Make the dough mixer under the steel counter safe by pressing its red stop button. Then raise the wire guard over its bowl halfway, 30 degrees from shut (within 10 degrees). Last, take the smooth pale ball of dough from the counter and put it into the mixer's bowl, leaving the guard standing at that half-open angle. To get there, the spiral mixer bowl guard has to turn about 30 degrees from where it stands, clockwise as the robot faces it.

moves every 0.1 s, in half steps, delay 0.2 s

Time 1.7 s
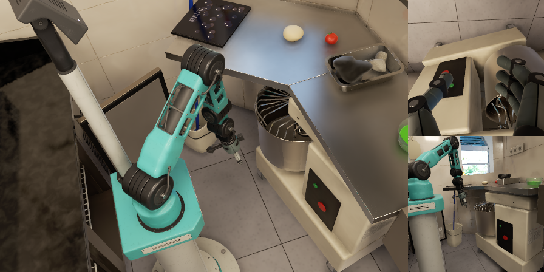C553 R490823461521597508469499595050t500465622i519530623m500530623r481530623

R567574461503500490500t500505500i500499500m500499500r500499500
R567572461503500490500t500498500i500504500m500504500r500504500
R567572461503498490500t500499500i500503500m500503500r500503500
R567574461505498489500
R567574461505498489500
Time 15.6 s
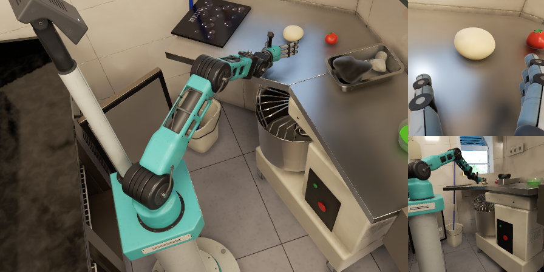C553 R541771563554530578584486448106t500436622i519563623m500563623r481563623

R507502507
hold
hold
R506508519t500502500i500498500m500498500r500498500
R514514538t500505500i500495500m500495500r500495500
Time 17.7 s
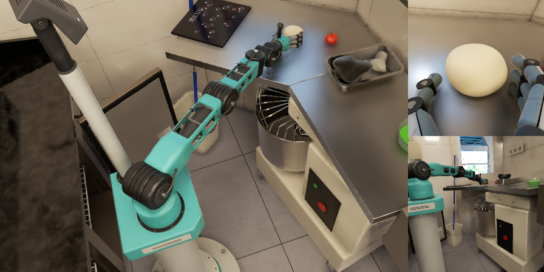C553 R550775578554529579584486448077t500452622i519544623m500544623r481545623

Rt500507500i500489500m500488500r500488500
Rt500508500i500488500m500488500r500488500
Rt500510500i500488500m500488500r500488500
Rt500511500i500488500m500488500r500488500
Rt500511500i500489500m500487500r500487500
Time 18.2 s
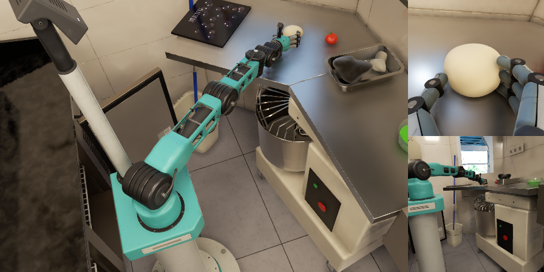C553 R550774578554529579584486448058t500459622i519527623m500532624r481529623

Rt500511499i500494499m500487499r500494499
Rt500498499i500495500m500487499r500493499
Rt500506499i500496499m500494498r500494498
Rt500520495i500489496m500488496r500487496
Rt500535489i500483493m500483493r500482493
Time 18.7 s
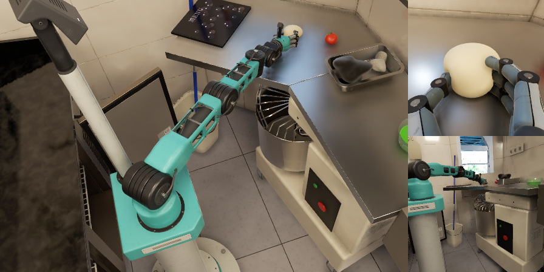C553 R550774578554529579584486448045t500463622i519517623m500523624r481520624

Rt500537487i500482493m500481493r500481493
Rt500532487i500484494m500481494r500482494
Rt500527488i500485494m500482494r500483494
Ri500485495m500482494r500483494
Rt500521490i500486495m500483494r500484494
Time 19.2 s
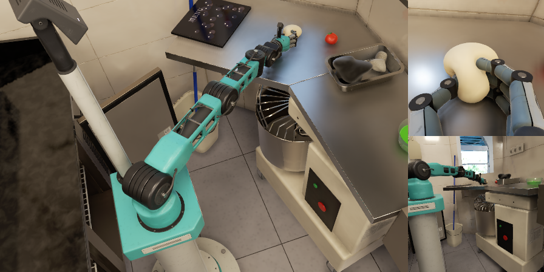C553 R550774578554529579584486448016t500483618i519506620m500514621r481509621

Rt500518492m500484495
R500498500t500515494i500489496m500486496r500487496
R496486498t500511497i500492498m500489497r500489497
R495470493t500508498i500493498m500491497r500491497
R489454487t500505499i500495499m500492498r500493498
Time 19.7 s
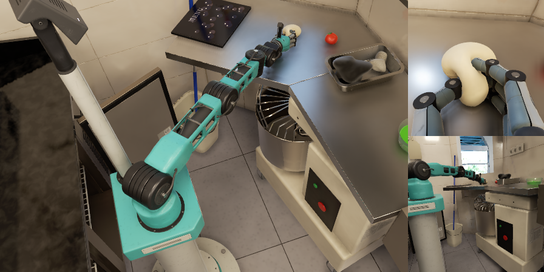C553 R550774578554530579584486448009t500486618i519502621m500510622r481505622

R485450476t500504500i500496499m500494499r500495499
R472454461t500503500i500497499m500495499r500496499
R466464448t500502500i500497499m500496499r500496499
R460466443r500496499
R462472445t500503499i500498499r500497499
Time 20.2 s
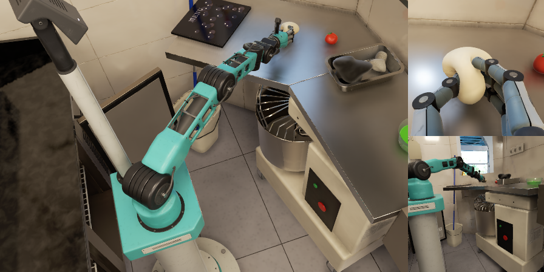C553 R544763570554529579584486448016t500479622i519503623m500510624r481505623

R469478456t500503499m500496499
R479484470t500503499m500497499
R490492485t500503500
Ri500499500r500498500
Rt500503500
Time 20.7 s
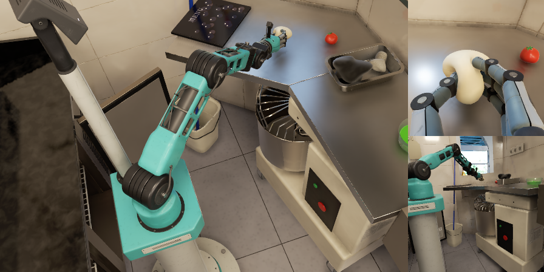C553 R537757560554529579584486448019t500476622i519503623m500510624r481505623

hold
Rr500498499
R489498489500500502500
R473498471500500504500
R455498451497500506500
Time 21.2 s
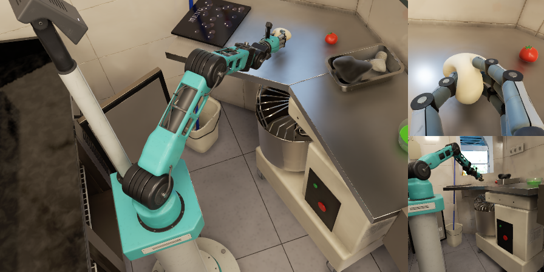C553 R537758559554530579584486448020t500475623i519503624m500510624r481505624

R439500435495500509500
R428498424495500511500
R426498419495500511500
R426498419495500511500
R424500419495500511500
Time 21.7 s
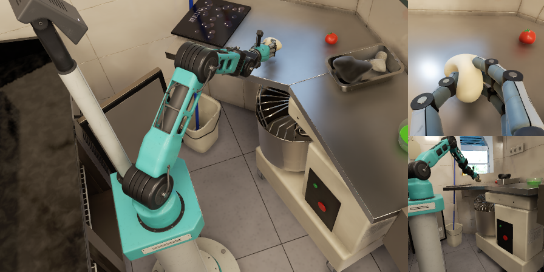C553 R521758541551537578585492448020t500475623i519503624m500510624r481506624

R424504419493500511500
R426510421493500511500
R428526428494500513500
R430548440496500514500
R442574457497502512500
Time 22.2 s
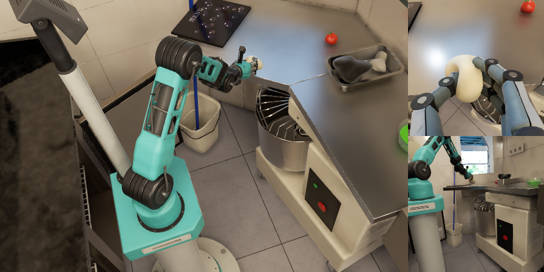C553 R501760520547547575586498448020t500475623i519503624m500510624r481506624

R458592477499502510500
R470604495499502508500
R481606506501502506500
R486608517501502506500
R490608519501504506500
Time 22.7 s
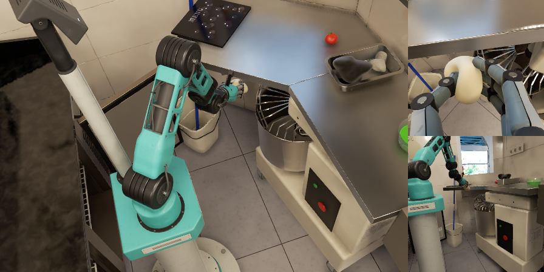C553 R491782514544551574585504447020t500475623i519503624m500510624r481506624

R491604525504506504500
R494598536508508503500
R498586550510510501500
R503576563512514499500m500498499
R508564573514518498500
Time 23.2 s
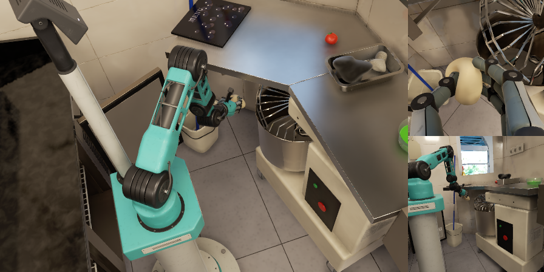C553 R489809522545550574582510444020t500475623i519503624m500510624r481506624

R511550582517520496500
R513536586519520496500t500503499
R515528586519522496500
R516522588519522494500
R516520590519522494500
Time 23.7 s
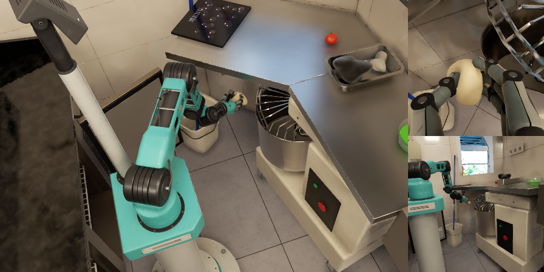C553 R491824542557539572573517433020t500475623i519503624m500510624r481506624

R519520585519520494500
R520520577519520496500
R525520561517518496500
R536522536514518498500
R547524509510516497500
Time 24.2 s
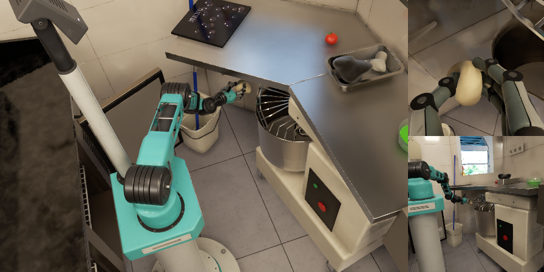C553 R496830564571526565560527424020t500475622i519503624m500510624r481506624

R550522485506512499500
R543518475504508498500
R539516472
R535518472502504498500
R533520473500504498500
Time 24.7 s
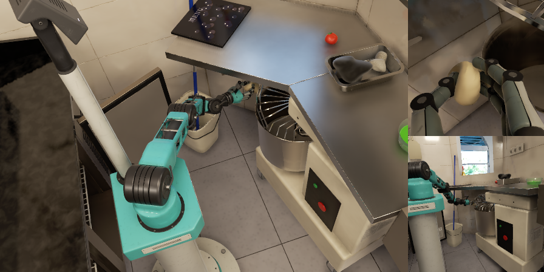C553 R507836563579520558552531420020t500475622i519503624m500510624r481506624

R531522473498504498500
R531520475496502498500
R529522475496502498500
R526520479498502498500
R522516482498502498500
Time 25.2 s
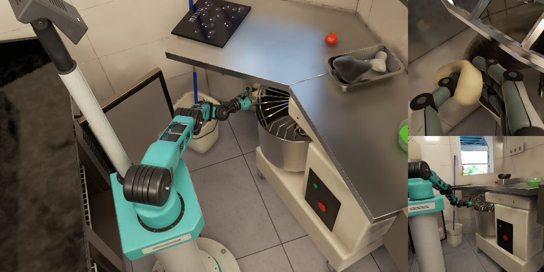C553 R516841556581519556550529418020t500475622i519504624m500510624r481504623

R513512489
R502506496
hold
hold
hold
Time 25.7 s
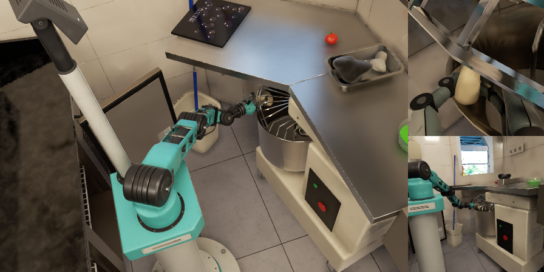C553 R519844553581519555549528418019t500475622i519503623m500509624r481507624

hold
hold
R498498502
hold
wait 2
Rt500501499i500504500m500502500r500501499
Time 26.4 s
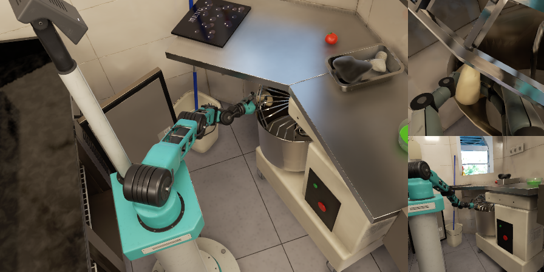C553 R519843554581519555549528418019t500476622i519503623m500509624r481507624

Rt500496499i500516501m500512500r500513500
Rt500491499i500527500m500520500r500523499
Rt500490500i500522500m500520500
Ri500519499m500515499r500519498
Rr500510499
Rr500505500
Rm500502500
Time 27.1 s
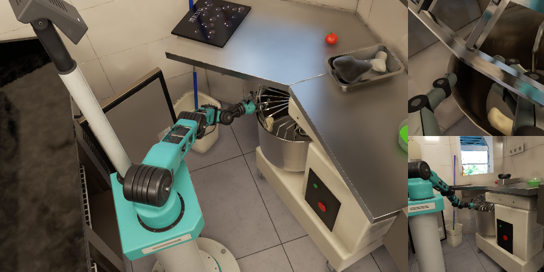C553 R519843554581519555550528418049t500467622i519529624m500530623r481530623

hold
hold
hold
hold
R502502500
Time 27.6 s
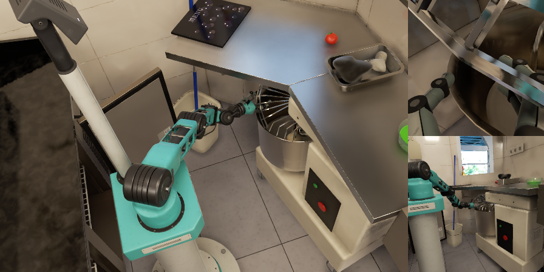C553 R519843554581519555550528418053t500466622i519533623m500533623r481533623

R502502498
hold
hold
R487494513494496499500t500499500i500501500
R473490527490492499500t500496500i500504500m500504500r500504500
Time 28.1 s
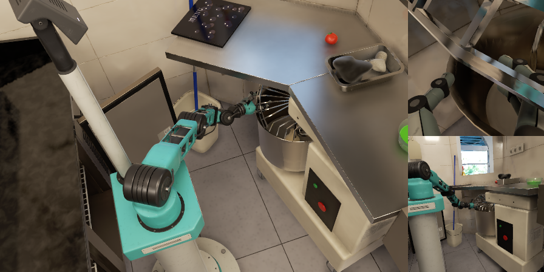C553 R519843553581519555550528418053t500466622i519533623m500533623r481533623

R466486534490488497500t500492500i500508500m500508500r500507500
R464488534488488497500t500489500i500510500m500511500r500511500
R455484541490488497500t500488500i500512500m500512500r500512500
R447486538490488499500t500487500i500512500m500512500r500512500
R437484523492486501500t500487500i500512500m500512500r500512500
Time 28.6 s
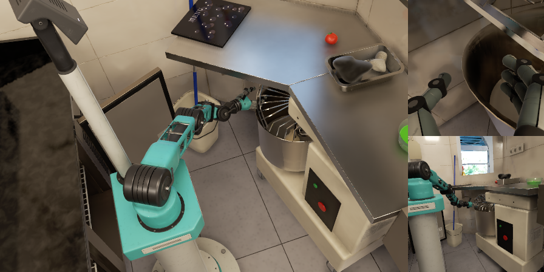C553 R510840562576522561558519421071t500457622i519543623m500543623r481543623

R427484504492486503500t500488500i500512500m500512500r500512500
R424484481492486503500t500488500i500512500m500512500r500512500
R421484465491488505500t500490500
R424484459491488505500i500505500m500505500r500505500
R430486462491488505500
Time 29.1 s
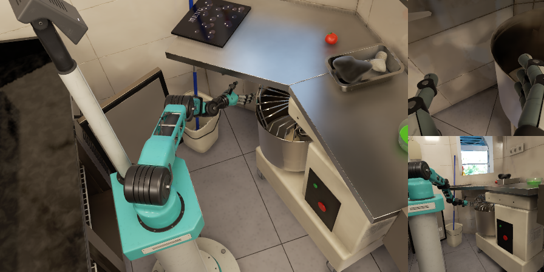C553 R491836561568529568567515427106t500440622i519561623m500561623r481561623

R445490470494490503500
R462492480496494504500
R481496490
hold
R500500500
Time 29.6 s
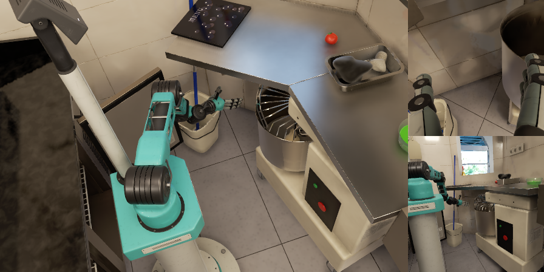C553 R478834554561534571572513432106t500436622i519563623m500563623r481563623

hold
hold
R500500500
hold
hold
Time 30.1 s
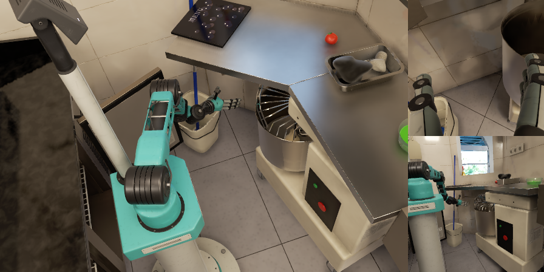C553 R478834554561534571572513431106t500436622i519563623m500563623r481563623

hold
hold
hold
hold
hold
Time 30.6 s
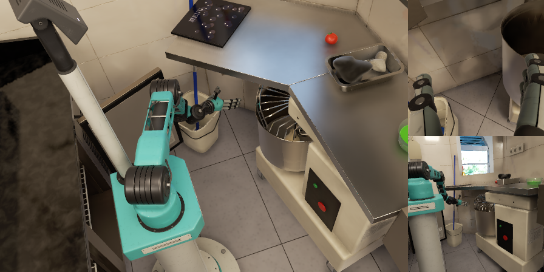C553 R478834554561534571572513431106t500436622i519563623m500563623r481563623

done
